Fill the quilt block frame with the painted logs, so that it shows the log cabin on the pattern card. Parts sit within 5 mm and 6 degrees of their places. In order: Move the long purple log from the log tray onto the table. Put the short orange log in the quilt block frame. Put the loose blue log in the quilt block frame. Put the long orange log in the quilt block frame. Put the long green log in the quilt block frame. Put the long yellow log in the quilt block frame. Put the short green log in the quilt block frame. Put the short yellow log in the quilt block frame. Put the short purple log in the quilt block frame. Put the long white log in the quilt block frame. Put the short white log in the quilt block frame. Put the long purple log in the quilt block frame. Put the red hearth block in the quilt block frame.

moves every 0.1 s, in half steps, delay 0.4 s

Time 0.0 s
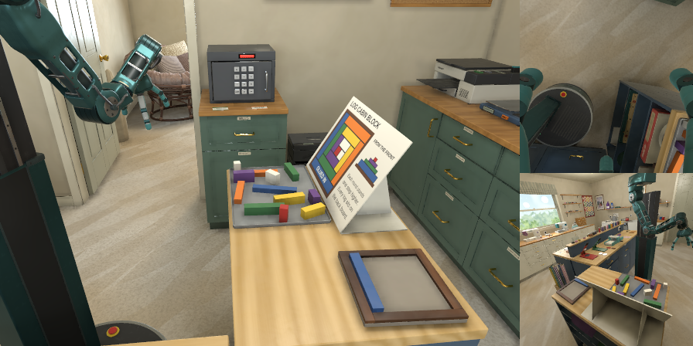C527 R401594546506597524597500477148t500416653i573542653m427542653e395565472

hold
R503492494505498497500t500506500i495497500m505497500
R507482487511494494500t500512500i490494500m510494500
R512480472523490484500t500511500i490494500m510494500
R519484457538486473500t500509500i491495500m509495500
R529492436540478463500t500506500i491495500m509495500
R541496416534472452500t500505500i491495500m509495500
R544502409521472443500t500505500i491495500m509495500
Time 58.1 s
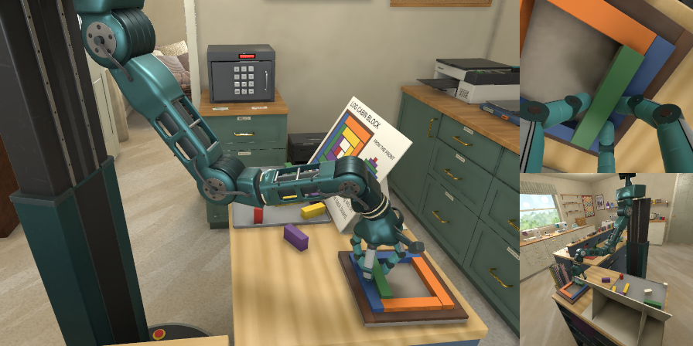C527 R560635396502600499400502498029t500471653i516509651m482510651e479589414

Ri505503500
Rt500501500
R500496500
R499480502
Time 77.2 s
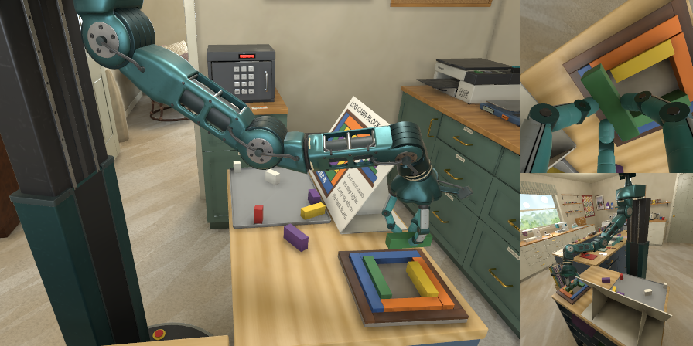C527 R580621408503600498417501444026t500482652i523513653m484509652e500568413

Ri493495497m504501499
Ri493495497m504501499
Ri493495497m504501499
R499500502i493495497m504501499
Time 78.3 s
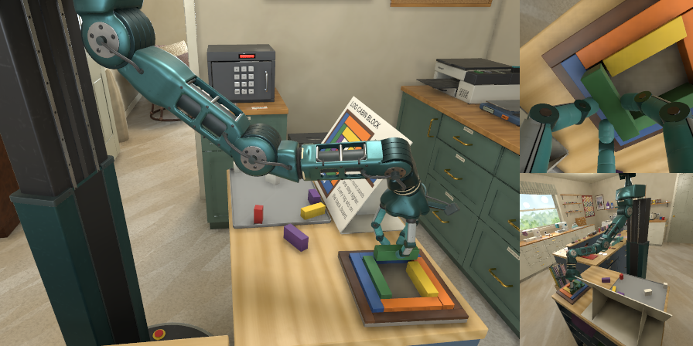C527 R577628408499600497416498445026t500482652i523514653m484509652e498571414

R498510499i493495497m504501499
R500514500i493495497m504501499
R500514500i493495497m504501499
R499510502i493495497m504501499
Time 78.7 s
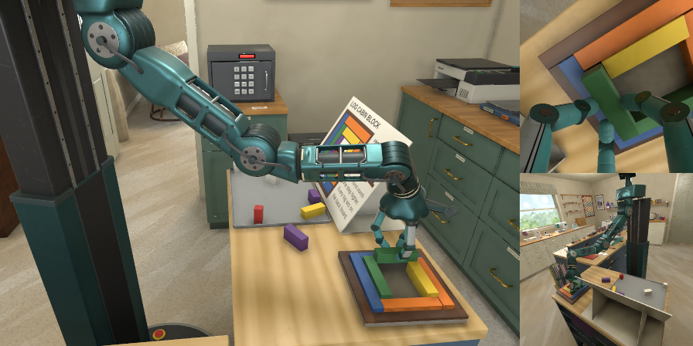C527 R577630408499600497416498445026t500482652i523514653m484509652e497571414

R499508502i493495497m504501499
R501508503i493495497m504501499
R501508503t500501500i497497499m502500500
R499506502t500499500i499500500m501500500
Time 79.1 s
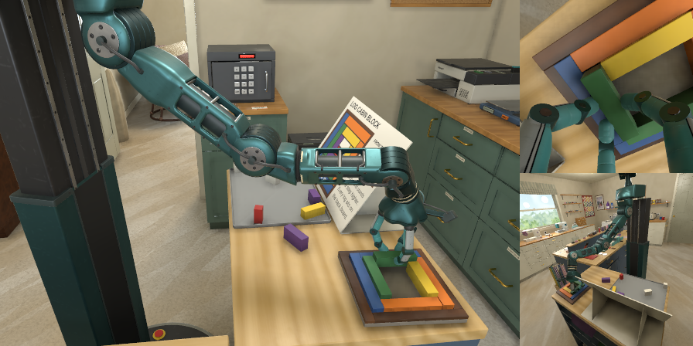C527 R576632408499600497416498445026t500482652i523514653m484509652e497572414

Ri501500500m499501500
Rt500498500i501501500m498501500
R500500500t500497500i501501499m497502500
R500498500t500496500i502501499m497502500
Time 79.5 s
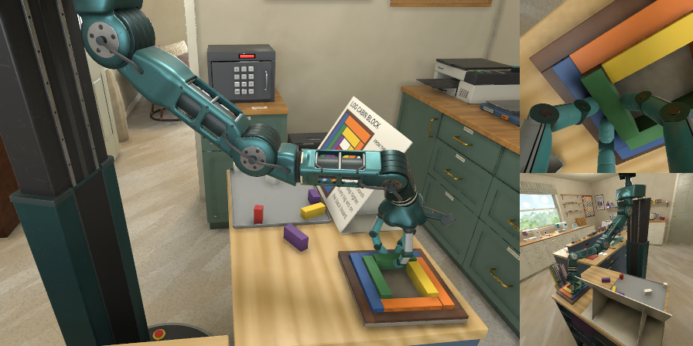C527 R576634408500600497416498445026t500482652i524514653m484509652e498571414

R500496500t500487500i506504499m490506500
Rt500487500i507504500m490506500
Rt500491500i504502500
Ri500500501
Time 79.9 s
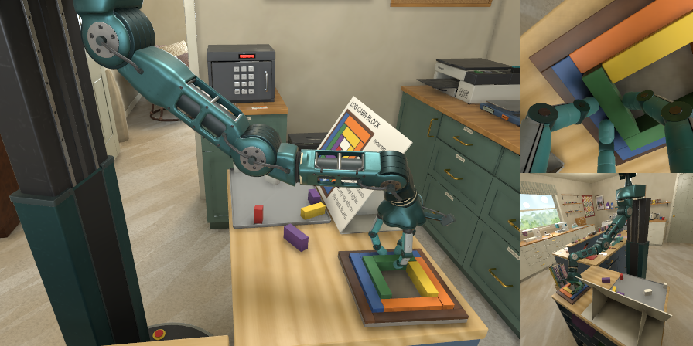C527 R576634408500600497416498445029t500481652i526515653m483510652e497572414

Ri498499500
R500488500i497498500
R500468500500498500500
R496452505499482497500
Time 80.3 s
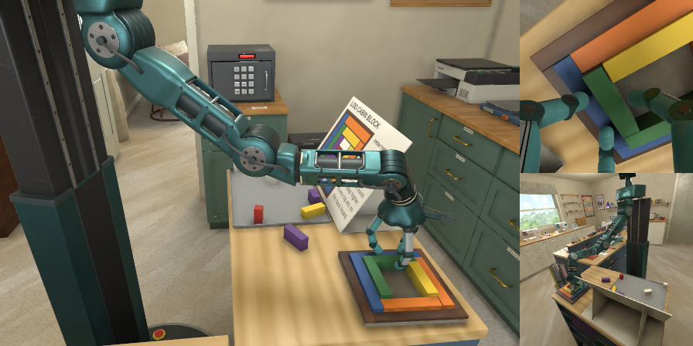C527 R576634409500600497416498445050t500468652i532518652m473515652e497572414

R489444515499454496500
R482450524494432486500
R480462525489424469500
R475476528482422457500
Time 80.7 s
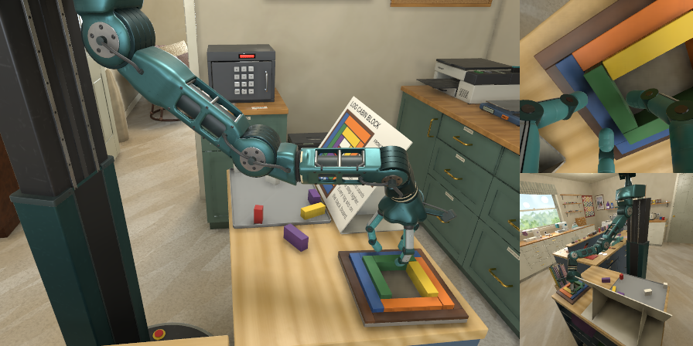C527 R576631409500600497417498445050t500467652i529517653m472516652e497572414

R475482526476424451500
R477488526468428448500
R479490527462430448500
R479492527456432453500
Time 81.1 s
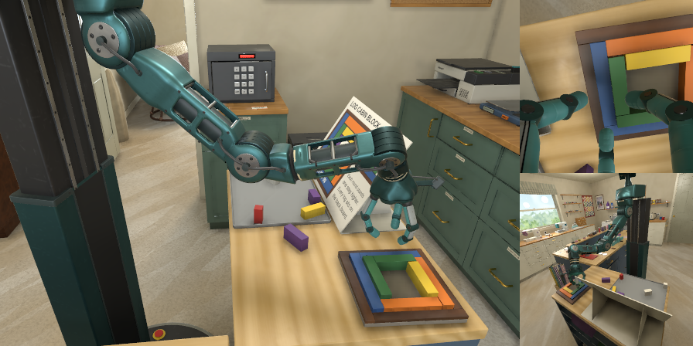C527 R574620413514599495448503414049t500467652i529516653m472516652e493577415

R479494527450434459500
R478494529441436467500
R478494531436438476500
R478494531432438483500
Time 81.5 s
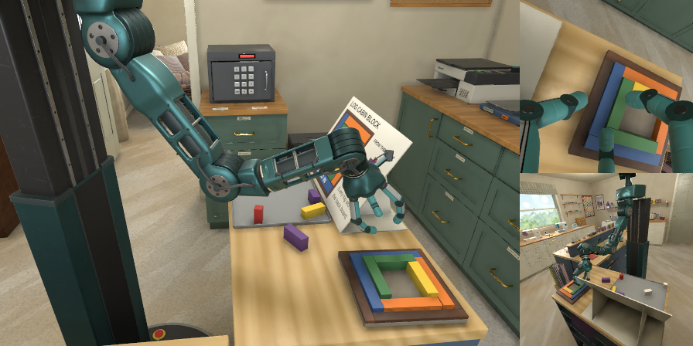C527 R570616418555583492501490401049t500467652i528516653m472516652e478590418

R478494531428440488500
R480496531427440494500
R479498533425442498500
R479498533425442498500
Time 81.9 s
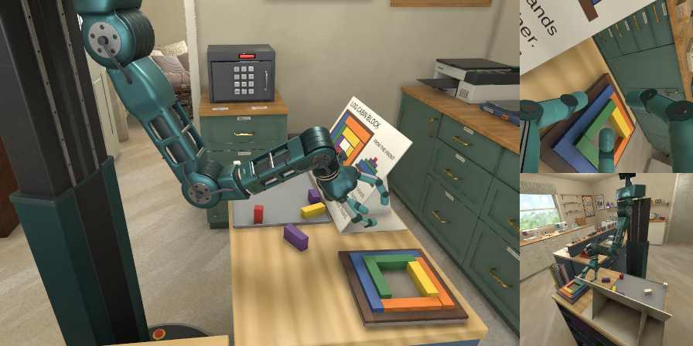C527 R565614425578562495538446425049t500467652i528516653m472516652e467596423

R478498531425444500500
R478498531427444500500
R480500531426442502500
R480504531425442504500
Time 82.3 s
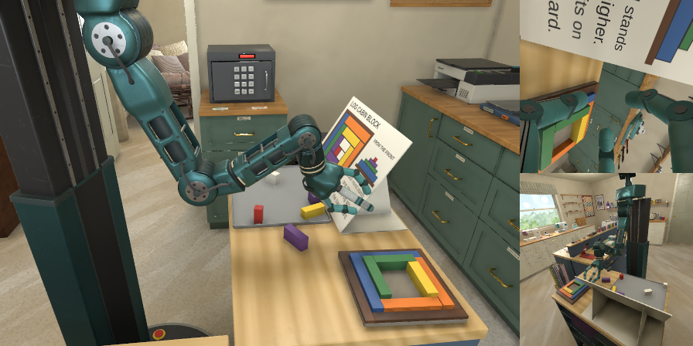C527 R561613432583555500555417486049t500467652i528516653m472516652e464598429

R480502531427442506500
R480504531430440510500
R480504529431436514500
R481506528435436522500
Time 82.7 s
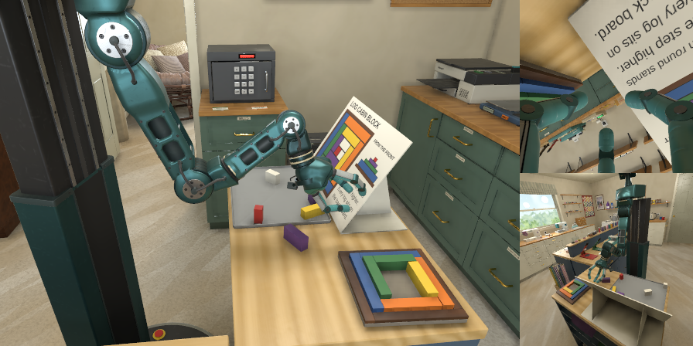C527 R556613439583556506545429555049t500467652i528516653m472516652e459600434

R483506528439434529500
R485508529446432533500
R485510527452432540500
R487510527455430545500
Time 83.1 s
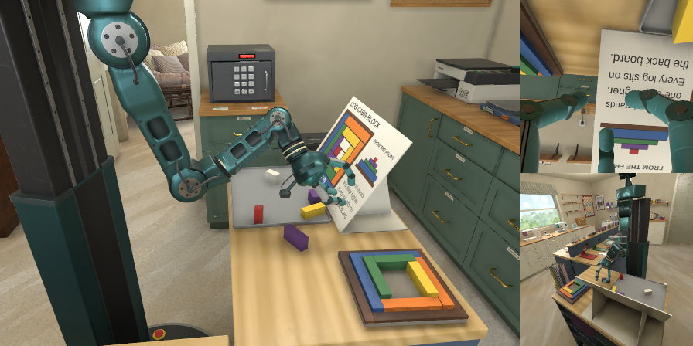C527 R551614446575566510511473596049t500467652i528516653m472516652e454601437

R487512527460428546500
R485516527469424547500
R486520525475422547500
R486526525480422538500
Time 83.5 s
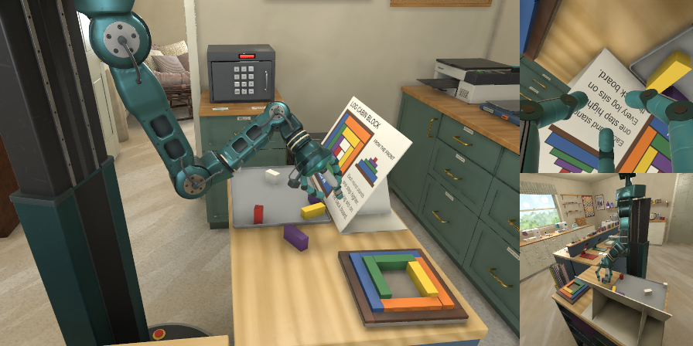C527 R547616452550586510462511592049t500467652i528516653m472516652e457600440

R484534524488422524500
R486538519494436513500
R490540512499458504500
R494530506502478501500
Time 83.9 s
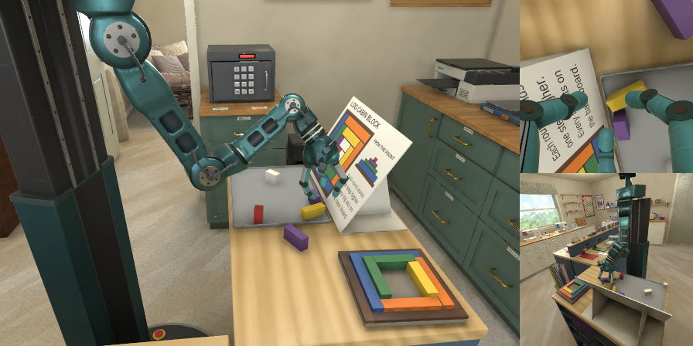C527 R543620458513599503415509553049t500467652i528516653m472516652e466596443

R497516501
hold
hold
hold
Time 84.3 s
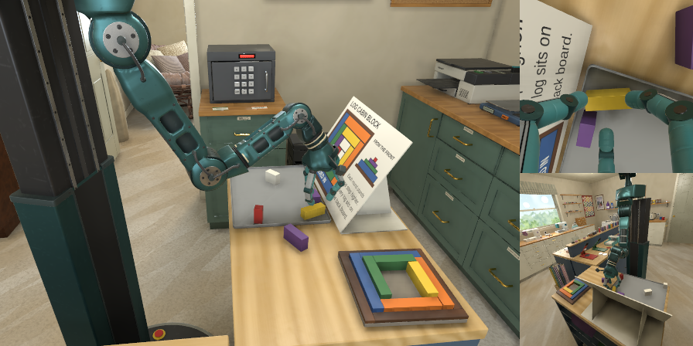C527 R540628462500600499400500508049t500467652i528516653m472516652e465596442

R498510499
R496522499t500502501i497498500m502499501
R496528499t500504501i495497500m504498501
R498526499t500504500m504498500
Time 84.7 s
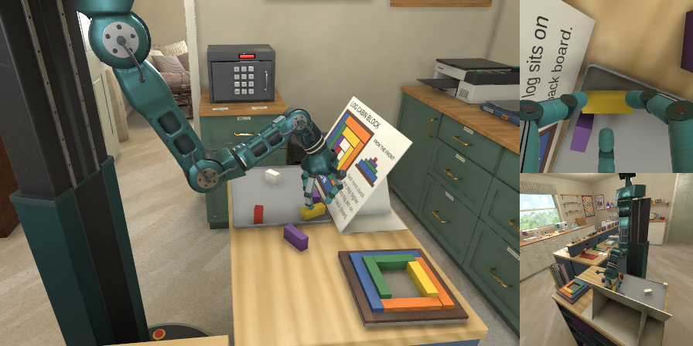C527 R539630462500600500400500505049t500467652i528516653m472516652e464597441

R500518500t500506500i495497500m505497500
R500512500t500506500i495497500m505497500
Rt500505500i495497500m505497500
R500502500t500505500i495497500m505497500
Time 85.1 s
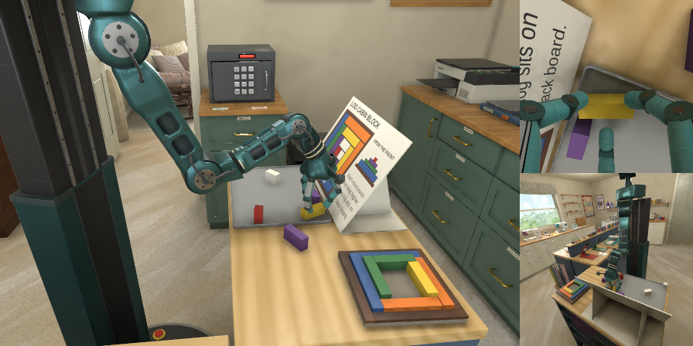C527 R539634462500600500400500505045t500469653i526515653m473516653e463598440

Rt500506500i500500499m501500500
Ri500500499m501500499
hold
Rt500503498i494496498m509495496
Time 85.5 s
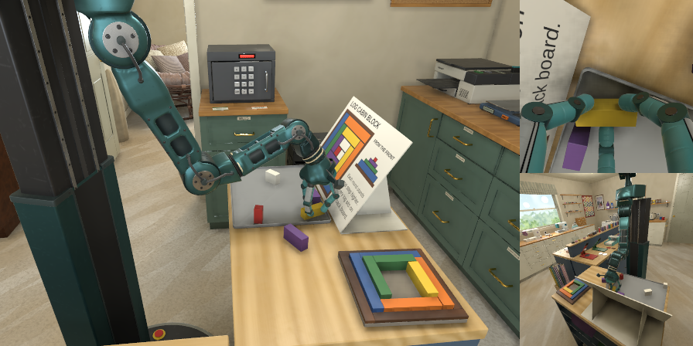C527 R539637462500600500400500505033t500476653i521512653m478513653e462598440

Rm510495497
hold
Ri496498499m508496498
Rt500503499
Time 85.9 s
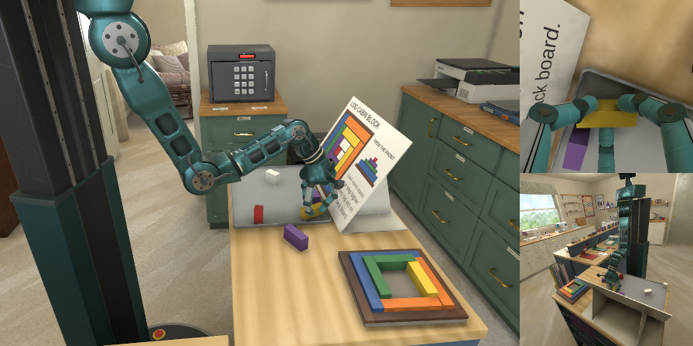C527 R539637462500600500400500505031t500480653i520512652m477513653e462598440

R500496500i496499499
R500480500
R502462494
R504454466500504500500
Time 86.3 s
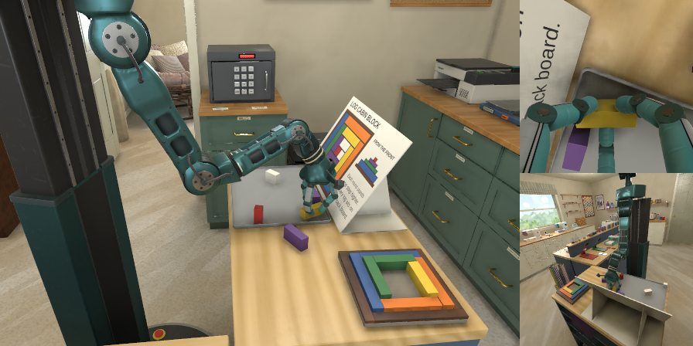C527 R539637462500600500400500505028t500480652i518510652m478513653e462598440

R508450433500510500500t500502499i496499499
R515456404500516500500i496500499m508495497
R521466387501518498500i496500499
R529476381500518492500i496500499
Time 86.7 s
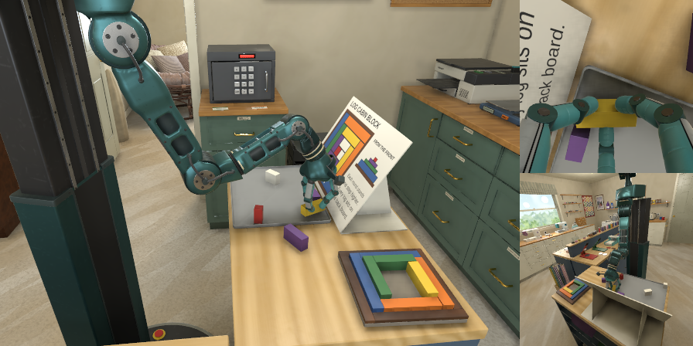C527 R539633461500600500400500505028t500480652i518510652m477513654e463598440

R534480383498518485500i496500499
R542484385498520480500i496500499
R548488387496520478500i496500499
R553494391495518484500i496500499
